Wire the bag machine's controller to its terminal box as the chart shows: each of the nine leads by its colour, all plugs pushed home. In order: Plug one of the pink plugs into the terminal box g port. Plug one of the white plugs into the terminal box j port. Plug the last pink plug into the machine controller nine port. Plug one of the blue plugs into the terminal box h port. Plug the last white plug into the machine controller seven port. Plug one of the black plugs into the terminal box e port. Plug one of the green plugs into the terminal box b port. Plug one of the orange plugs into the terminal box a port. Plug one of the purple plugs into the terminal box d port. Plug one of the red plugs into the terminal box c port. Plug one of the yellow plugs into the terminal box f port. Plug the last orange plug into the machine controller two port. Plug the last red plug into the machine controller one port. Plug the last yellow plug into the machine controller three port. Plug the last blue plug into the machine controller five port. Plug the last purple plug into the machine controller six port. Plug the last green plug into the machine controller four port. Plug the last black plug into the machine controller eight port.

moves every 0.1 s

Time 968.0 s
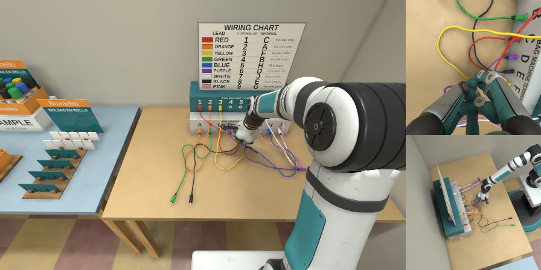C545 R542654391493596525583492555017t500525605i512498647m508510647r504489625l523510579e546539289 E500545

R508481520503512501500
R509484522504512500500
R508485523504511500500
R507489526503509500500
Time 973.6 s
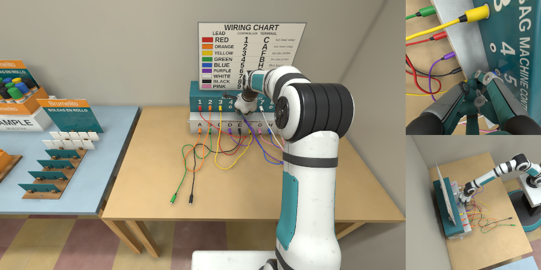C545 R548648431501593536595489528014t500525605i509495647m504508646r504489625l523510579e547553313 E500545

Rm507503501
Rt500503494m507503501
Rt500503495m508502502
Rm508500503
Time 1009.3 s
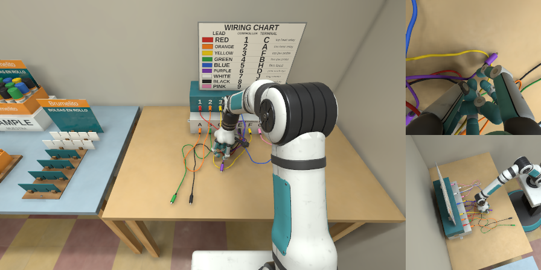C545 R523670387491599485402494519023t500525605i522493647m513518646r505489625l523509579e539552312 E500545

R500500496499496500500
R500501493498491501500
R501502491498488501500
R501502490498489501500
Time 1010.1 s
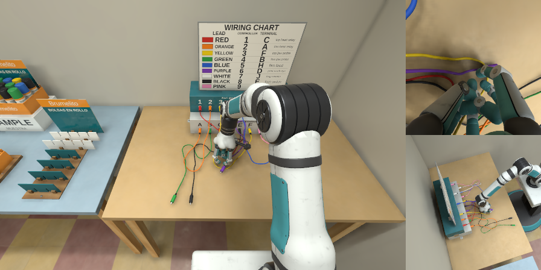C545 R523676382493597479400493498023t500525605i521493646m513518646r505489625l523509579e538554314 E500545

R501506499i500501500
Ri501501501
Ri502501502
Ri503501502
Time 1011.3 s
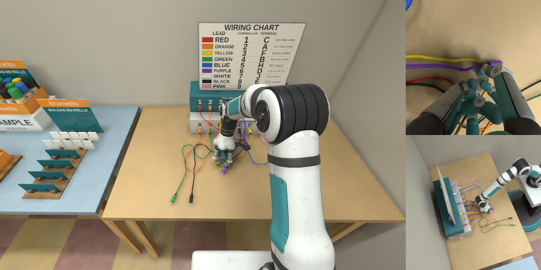C545 R523677382493597479400493498023t500525606i522491646m513518646r505489625l523509579e538554315 E500545

R501496499i498501501
R501490499i499502501
R501486499
R501485500
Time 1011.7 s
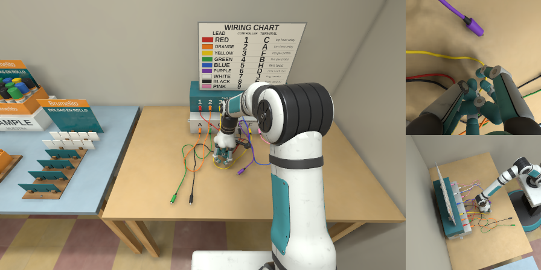C545 R523673382493598479400493498023t500524607i521493647m513518646r505489624l524509578e538553313 E500545

R501486500
R501487499
R501491499
hold
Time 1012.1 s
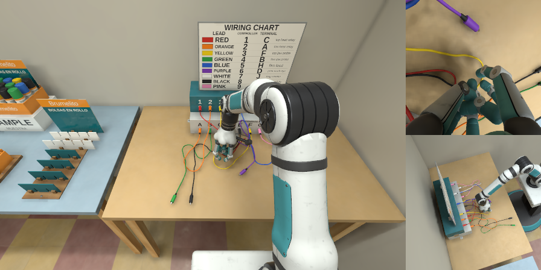C545 R523668382493598479400493498023t500525605i521493647m513518646r505489625l523509579e539551311 E500545

hold
hold
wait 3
R504492498500502500500
R508487498501504500500
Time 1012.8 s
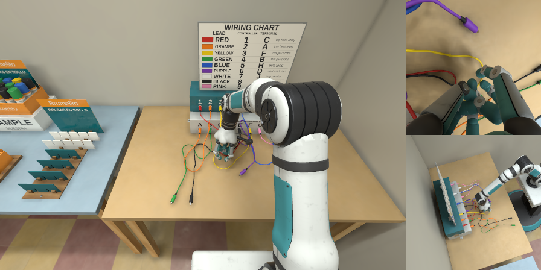C545 R524666382493598479400493500023t500525605i521493647m513518646r505489625l523509579e539551310 E500545

R515489497502508500500
R520494496502511499500
R523497496502512499500
R523498496502512499500
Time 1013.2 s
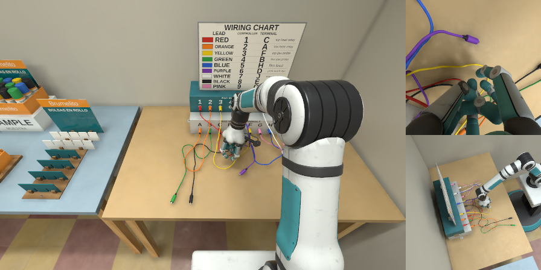C545 R532664381491598483401494516023t500525606i521493647m513518646r505489625l523509579e543548306 E500545

R522498495502513499500
R522498495502513499500
R523498495502512499500
R522498496501512499500
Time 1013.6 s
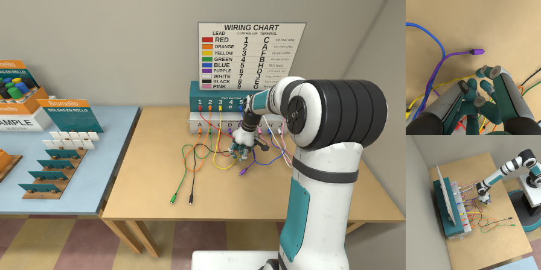C545 R542664379490599488406494535023t500525606i521493647m513518646r505489625l523509579e546545303 E500545

R519498496501511499500
R515498497501508499500
R508498497501504499500
hold
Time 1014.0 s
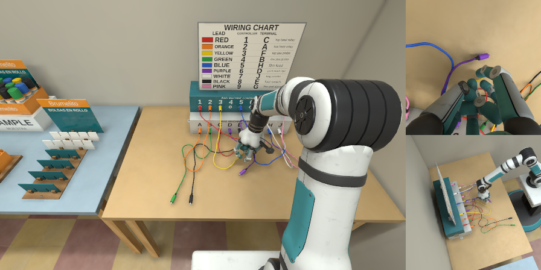C545 R547663379490599490410495544023t500525606i521493647m513518646r505489625l523509579e548544301 E500545

hold
hold
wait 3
R500500496503505497500
R500501492507510493500
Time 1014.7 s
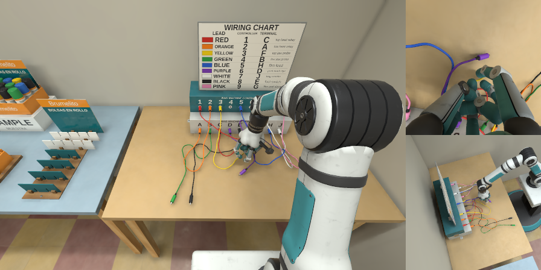C545 R547664378491599492411496546023t500525605i521493647m513518646r505489625l523509579e548543299 E500545

R499501489508511491500
R499502489507511491500
R499502490507512490500
R499502490507512490500
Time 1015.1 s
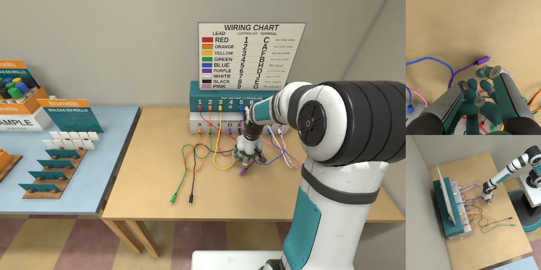C545 R547665374506600504421502561023t500525606i521493647m513518646r505489625l523509579e545540292 E500545

R498501491507511491500
R499501492505509492500
R500500495503506495500
hold
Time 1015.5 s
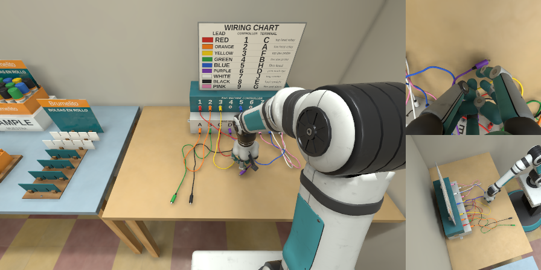C545 R546666372518598510430506571023t500525606i521493647m513518646r505489625l523509579e543538288 E500545

hold
hold
hold
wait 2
R505502495499499501500
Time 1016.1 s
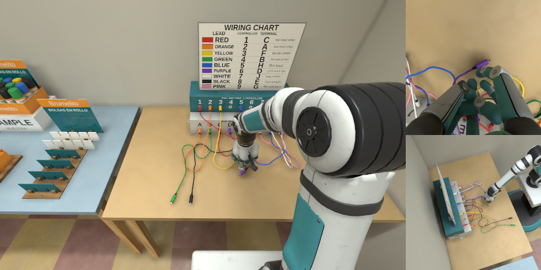C545 R546666372518598510430506571023t500525607i521493647m513518646r505489625l523509578e543538288 E500545

R509505492
R510509495499499501500
R509512499500499501500
R508512502
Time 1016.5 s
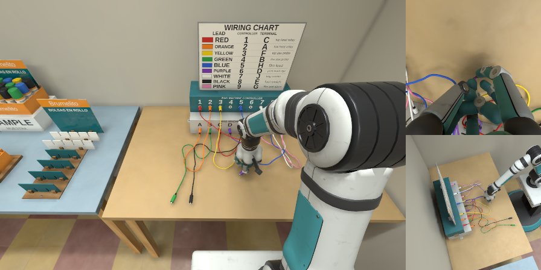C545 R550670370516598509429505570023t500525605i521493647m513518646r505489625l523509579e544539290 E500545

R507510502
R504506501
hold
hold
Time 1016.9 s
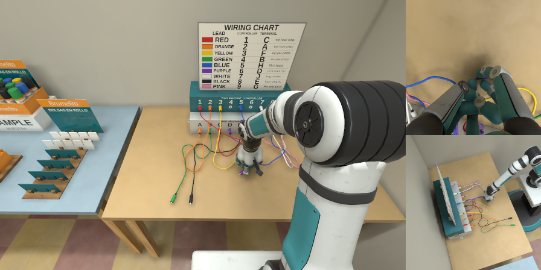C545 R551673371516598509429505570023t500525606i521493647m513518646r505489625l523509579e544540292 E500545

hold
hold
hold
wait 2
R502499500
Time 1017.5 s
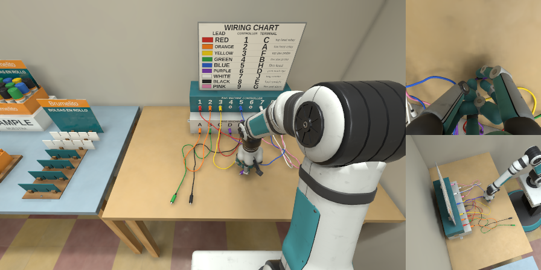C545 R551673371516598509429505570023t500525605i521493647m513518646r505489625l523509579e544540292 E500545

R503500501
R504500501
R504499501
hold
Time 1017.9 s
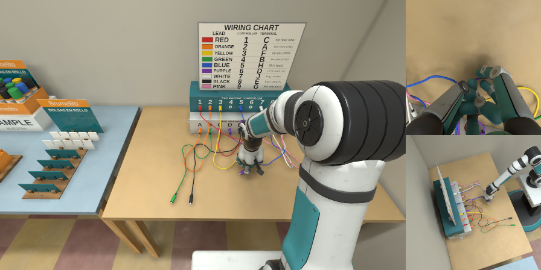C545 R553673372516598509429505570023t500525607i521493647m513518646r505489625l523509579e545540293 E500545

hold
hold
hold
hold
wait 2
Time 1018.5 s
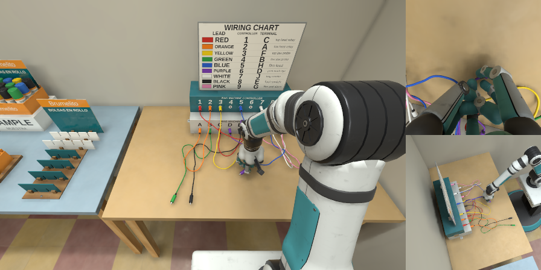C545 R553673372516598509429505570023t500525606i521493647m513518646r505489625l523509579e545540293 E500545

R501501500499500503500
R501502500498501505500
R502503500497501505500
R502502500497500505500
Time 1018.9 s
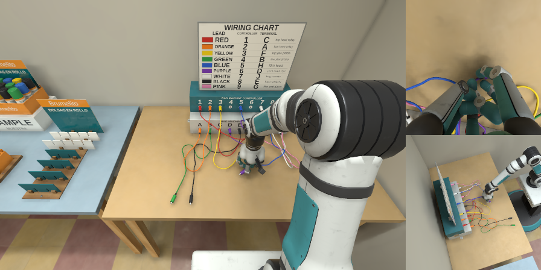C545 R553674372510599505430503571023t500524607i521493647m513518646r505489624l524509578e546541295 E500545

R502502500498500505500
R501502500498500504500
R501501499499500503500
R501500499
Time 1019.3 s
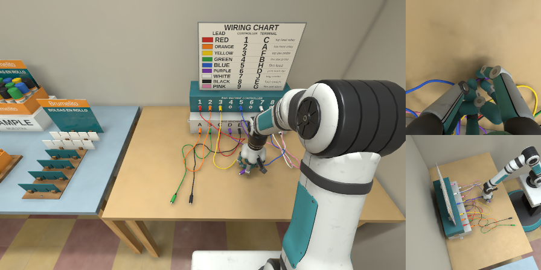C545 R553675372505600503429501571023t500525605i521493647m513518646r505489625l523509579e547542297 E500545

hold
hold
hold
hold
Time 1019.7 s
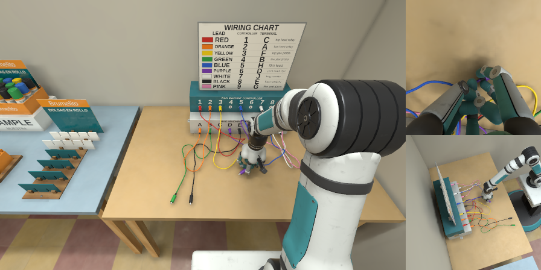C545 R553675372505600503429501571023t500524607i521493647m513518646r505489624l524509578e547542297 E500545

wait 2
R500500498
hold
R500499499
hold
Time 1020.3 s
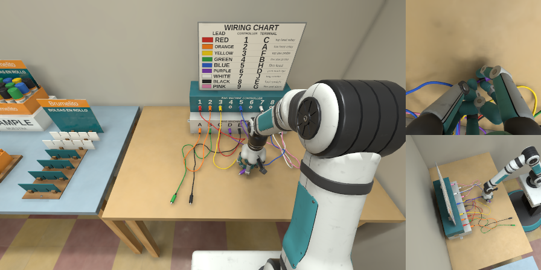C545 R552675372505600503429501571023t500525606i521493647m513518646r505489625l523509579e547542297 E500545

hold
hold
Ri494502500m496494500
hold
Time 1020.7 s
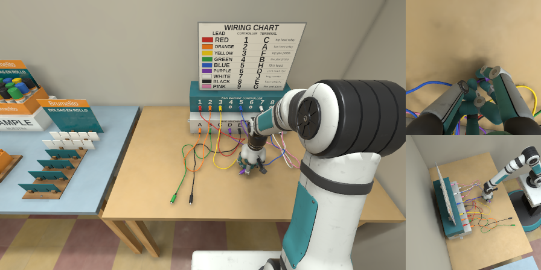C545 R552675372505600503429501571022t500524607i519494647m511516647r505489624l524509578e547542297 E500545

Ri494502500
Ri494502500m496495500
Ri494503500m496494499
Ri494504499
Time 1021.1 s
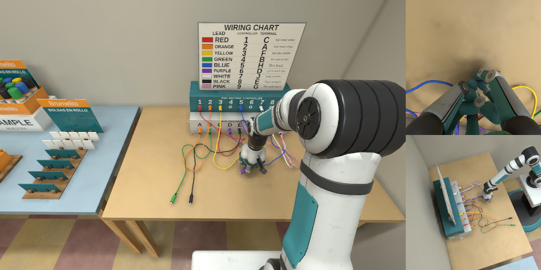C545 R552675372505600503429501571018t500525605i513494648m507512647r505489625l523509579e547542297 E500545

Ri495505499m498493499
Ri495507499m500492499
Ri494508498m501491499
Ri492510495m501488497
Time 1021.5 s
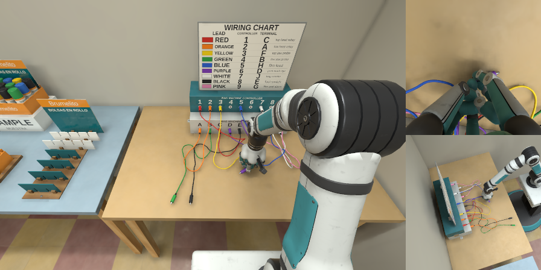C545 R552675372505600503429501571016t500525605i511495649m506511649r505490625l523510579e547542297 E500545

hold
hold
R501498499t500503494i501502498m503499499r507494488
R501497499499500501500t500503494i503503499m507501500
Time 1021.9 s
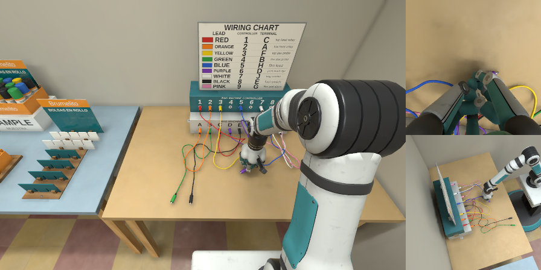C545 R553675372505600503429501571016t500525606i511494648m505511649r505490625l523510579e547542297 E500545

R501494500497500505500t500503494i505504500m510501500
R502492500496500508500i501507498m510499500
R503490500495500510500i496508496m505495497
R503489500494500511500t500503494i489508493m498490495
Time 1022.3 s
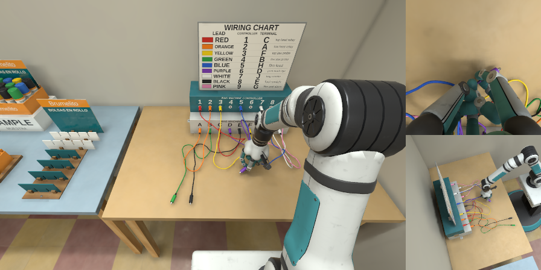C545 R553671372492600496430497571020t500525604i515497648m513513648r505490625l523510579e549542297 E500545

R502491500495500510500
R501495499497500507500
R501497499498500504500i494507496m501492497
Ri496507497m503493498
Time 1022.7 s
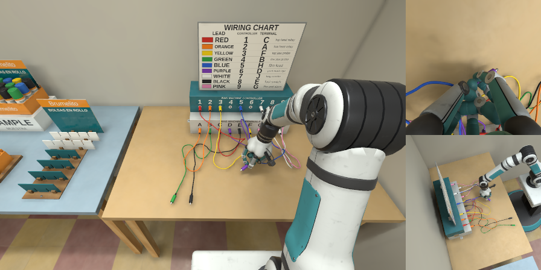C545 R553670372484598492430494571018t500525605i511496646m509512647r505490625l523510579e552543299 E500545

Rt500503495
hold
hold
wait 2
R501493499500507501500
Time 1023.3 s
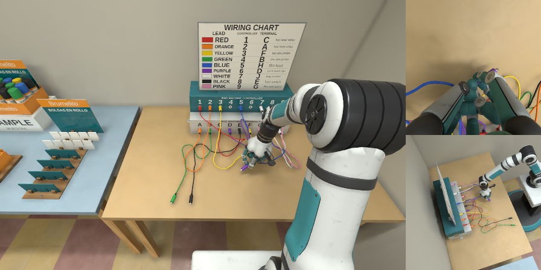C545 R553669372483598492431494572018t500525605i511496647m509512647r505490625l523510579e552543299 E500545

R502487499499513502500
R503484498499516503500
R503484498499518503500
R503483498499518503500
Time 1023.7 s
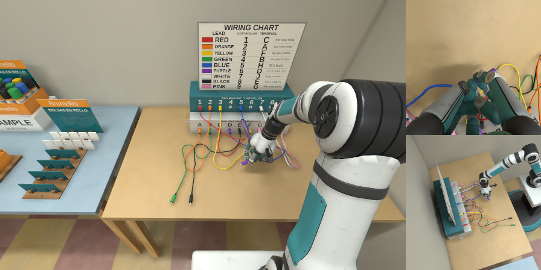C545 R553663372478597496452493587018t500525605i511496647m509512647r505490625l523510579e552541295 E500545

R502483498500518503500
R503484499500518503500
R503485500500519503500
R504486501500519503500
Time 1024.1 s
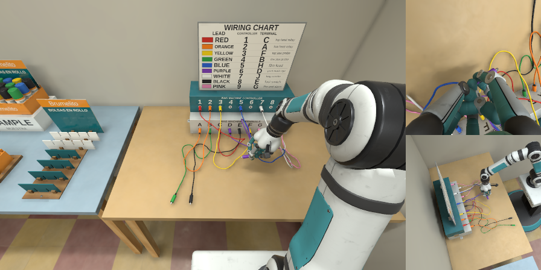C545 R554656372473596503479491597018t500525605i511496647m509512647r505490625l523510579e553539289 E500545

R504487502500519502500
R505488503500519502500
R505489504500519502500
R505490505501520502500
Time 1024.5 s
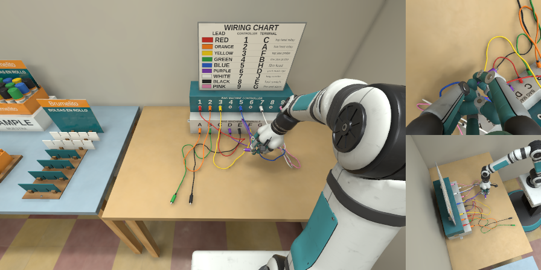C545 R556651375472595511508491599018t500525604i511496647m509512647r505490625l523510579e552537285 E500545

R505491506501520501500
R506491506501519501500
R505490506501519501500
R505490505501520501500
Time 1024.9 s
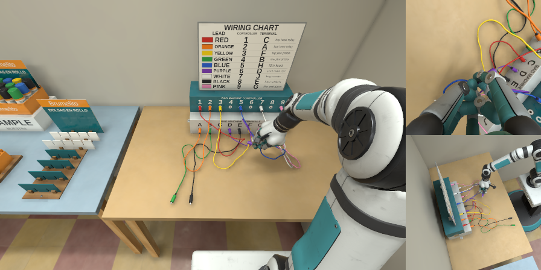C545 R558647378475595520537490592018t500525606i511496647m509512647r505490625l523510579e552536281 E500545

R504491506501520501500
R504491506501520501500
R504491507501519501500
R504492509501519501500
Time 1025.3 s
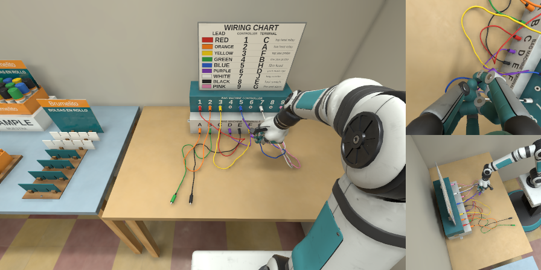C545 R560644382481594527563490577018t500525604i511496647m509512647r505490625l523510579e551536278 E500545

R503493511501519500500
R502494514501518500500
R501496517501516500500
R501498519501515500500
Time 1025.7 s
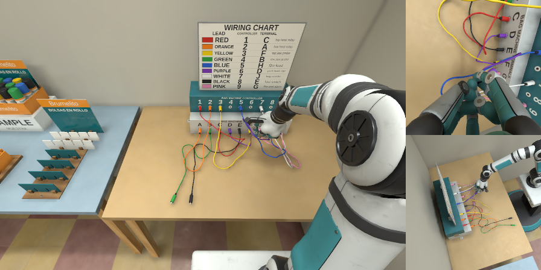C545 R561642389489594532581490557018t500525606i511496647m509512647r505490625l524509579e550536279 E500545

R500499520501514500500
R499500522501514500500
R499500522500514500500
R499501523500512500500
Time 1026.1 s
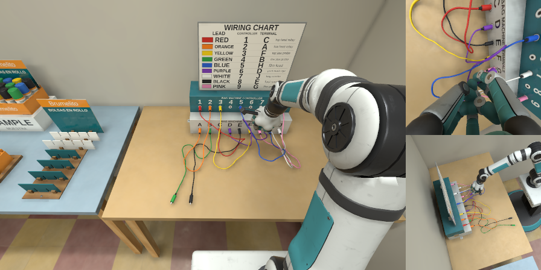C545 R561642399496594534592490539018t500525605i511497646m509512647r505490625l523510579e550538286 E500545

R500501523501511500500
R500502524501509500500
R500503526501506500500
R501505527500503500500
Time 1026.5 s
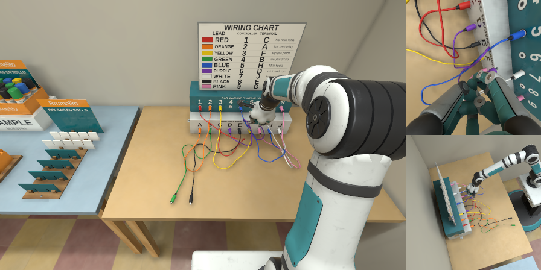C545 R561644411500594534595490528018t500525605i511497646m509512647r505490625l523510579e550542296 E500545

R501506527
R501506527
R501505526501500500500
R501503522
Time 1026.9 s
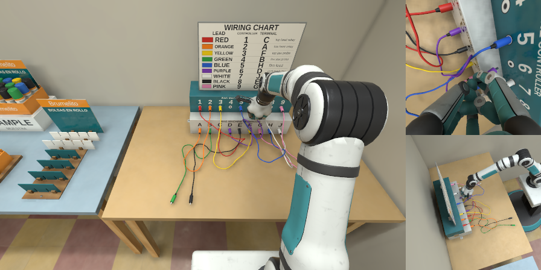C545 R561647422500594534596490528018t500525605i511497646m509512647r505490625l523510579e551548306 E500545

R501502517
R501500509
hold
hold
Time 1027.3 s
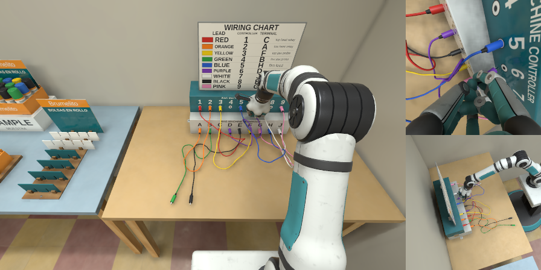C545 R561647426500594534596490528018t500525604i511497646m509512647r504490625l523510579e551550310 E500545

hold
hold
hold
hold
